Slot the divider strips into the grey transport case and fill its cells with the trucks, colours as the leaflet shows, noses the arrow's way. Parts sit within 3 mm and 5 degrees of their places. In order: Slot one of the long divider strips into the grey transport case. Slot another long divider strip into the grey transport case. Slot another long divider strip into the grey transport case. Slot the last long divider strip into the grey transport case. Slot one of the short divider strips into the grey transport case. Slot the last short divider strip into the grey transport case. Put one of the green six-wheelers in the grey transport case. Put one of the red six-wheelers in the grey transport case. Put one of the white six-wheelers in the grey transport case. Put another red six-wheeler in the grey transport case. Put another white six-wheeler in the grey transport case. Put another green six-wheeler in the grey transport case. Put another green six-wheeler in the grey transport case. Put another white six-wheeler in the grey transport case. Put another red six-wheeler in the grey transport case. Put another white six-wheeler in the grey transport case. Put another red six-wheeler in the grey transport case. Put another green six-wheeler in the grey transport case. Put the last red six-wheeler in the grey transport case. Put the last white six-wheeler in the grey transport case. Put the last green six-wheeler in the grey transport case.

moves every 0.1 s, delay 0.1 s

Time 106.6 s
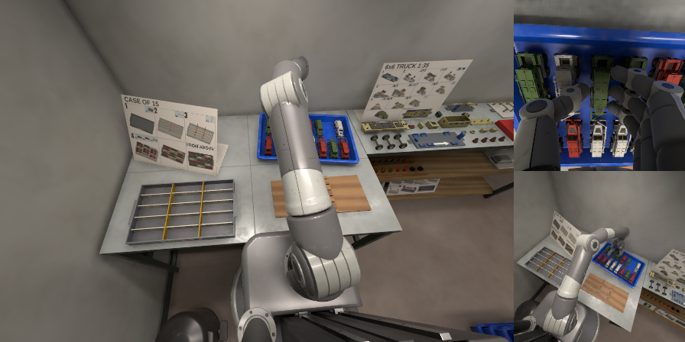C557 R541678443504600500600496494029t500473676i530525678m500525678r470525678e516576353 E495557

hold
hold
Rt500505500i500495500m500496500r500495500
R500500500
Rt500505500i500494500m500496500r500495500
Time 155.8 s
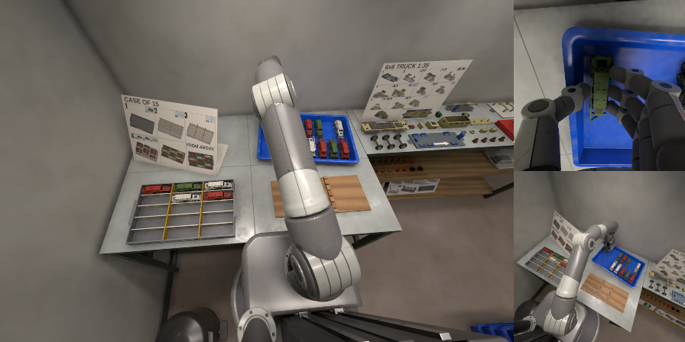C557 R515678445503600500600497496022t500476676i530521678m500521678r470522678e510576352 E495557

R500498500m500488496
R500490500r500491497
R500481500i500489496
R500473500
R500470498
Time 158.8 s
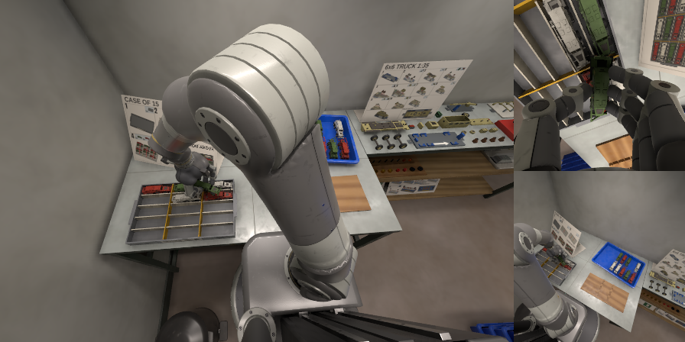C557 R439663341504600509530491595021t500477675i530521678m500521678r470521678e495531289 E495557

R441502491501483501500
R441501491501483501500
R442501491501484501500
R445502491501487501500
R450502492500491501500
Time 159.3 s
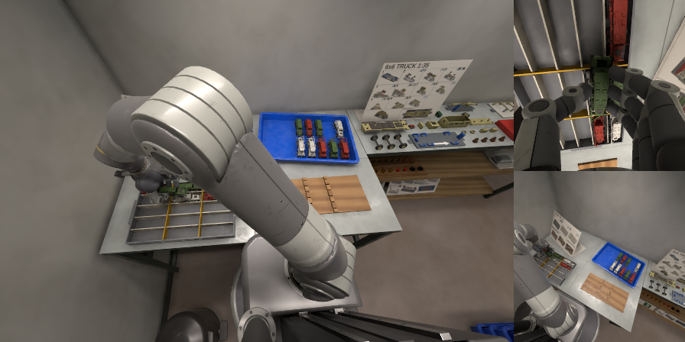C557 R407664336501599511499489599021t500477675i530521678m500521678r470521678e478542291 E495557

R462501494500495501500
R475502497
R487502498
hold
hold
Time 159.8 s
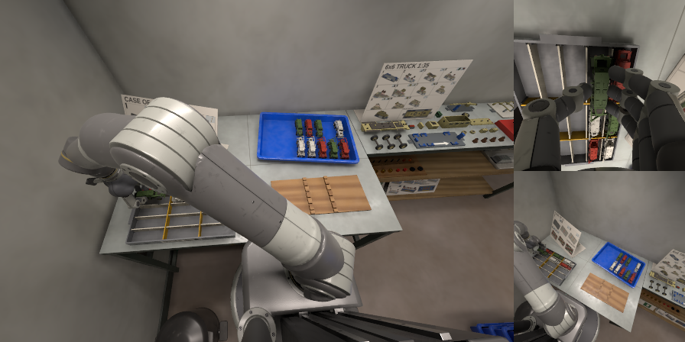C557 R391666333500599511492489599021t500477675i530521678m500521678r470521678e471549292 E495557

R501499501
hold
R500505500
R501512500500501501500
R501519500
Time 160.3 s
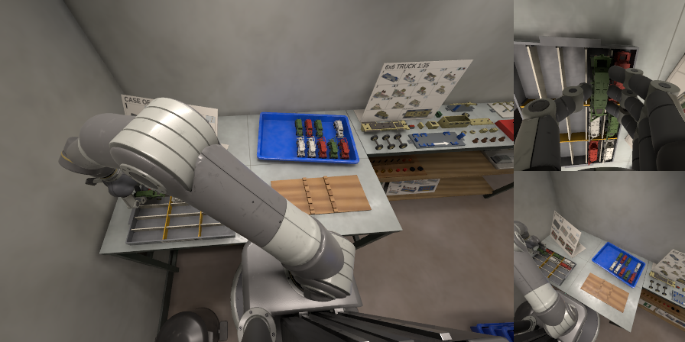C557 R391667333499599511492489599021t500477675i530521678m500521678r470521678e470549292 E495557

R501523500
R500520500
R500514500
R500507500
R501502500
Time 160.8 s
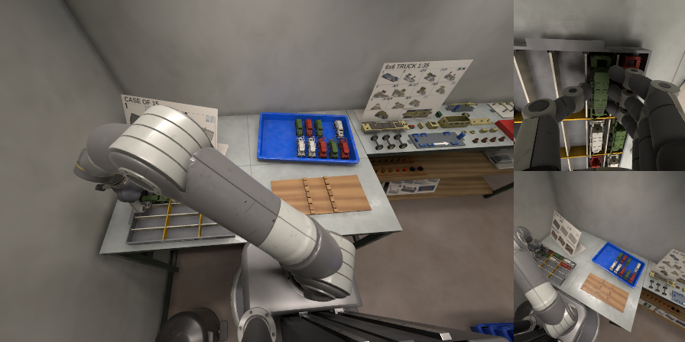C557 R391677333499599511493489599021t500477675i530521678m500521678r470521678e467553294 E495557

R501500500
Rr500490496
Rt500516494i500491497m500490497r500491497
Rt500507498i500496499m500496499r500496499
Rt500499500i500501500m500501500r500501500
Rt500498500i500502500m500502500r500502500
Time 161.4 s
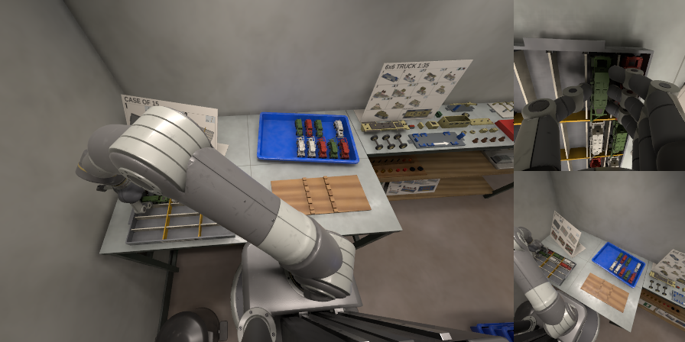C557 R391677333499599511493489599022t500477676i530521678m500522679r470522678e467553294 E495557

Rt500497500i500503500m500503500r500503500
hold
hold
hold
Rr500501500
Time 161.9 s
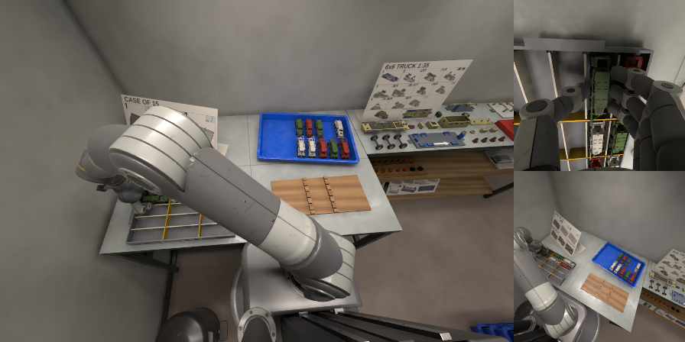C557 R391677333499599511493489599027t500474676i530525679m500524679r470524678e467553294 E495557

R500492500
R501482500r500502500
R510477501m500501500r500501500
R523478501r500500499
R539484502500503500500r500499500
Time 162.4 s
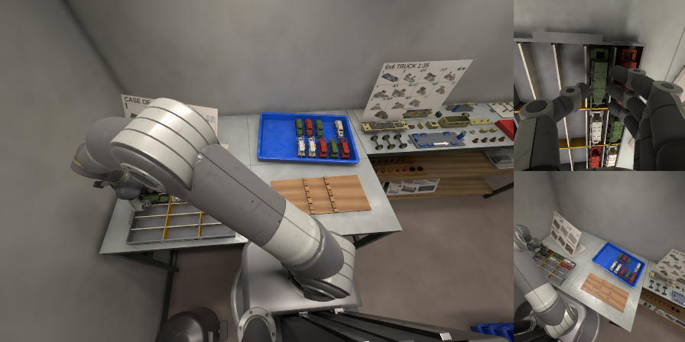C557 R396669334498599511493489599028t500473676i530525679m500525679r470526678e473546292 E495557

R553492503500506500500
R560497503499510500500
R560498503499514499500
R560499503499515499500m500500499
R560499504499516499500
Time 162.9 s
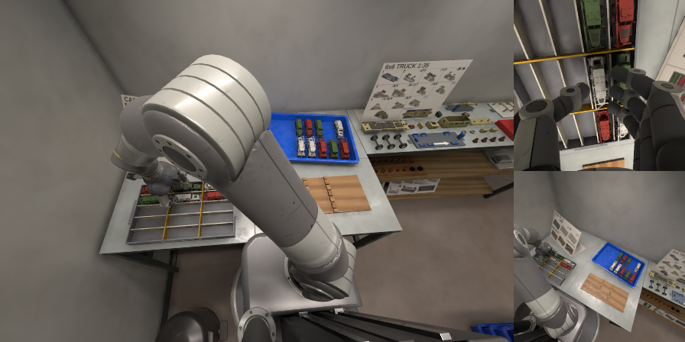C557 R428666335500599511514490599029t500473676i530525679m500525679r470525678e491533289 E495557

R561499507499516499500
R560499510499516499500
R559499514499516499500
R558499517499516500500
R557500521499516500500
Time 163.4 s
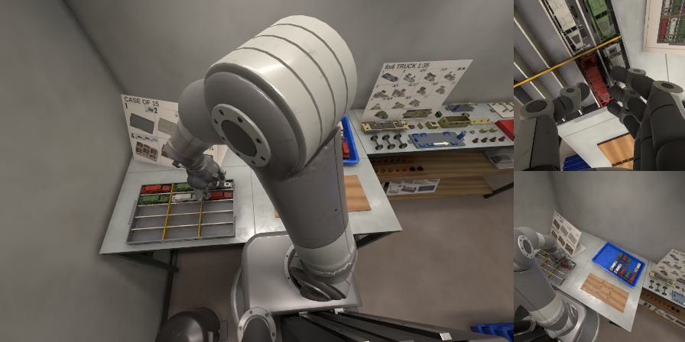C557 R461666341503600508543491590029t500473676i530525679m500525678r470525678e507525287 E495557

R556500525499515499500
R553500528499515499500
R551500531500516500500
R549500535500516500500
R547500539499516499500
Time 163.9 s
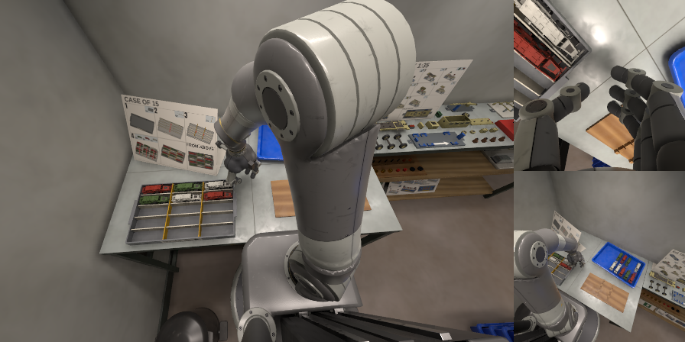C557 R490666358504600506568493573029t500473676i530525679m500525678r470525678e514525292 E495557

R545500542499516499500
R542500545500515500500
R539500546500515500500
R537501548500516500500
R536501550501516500500
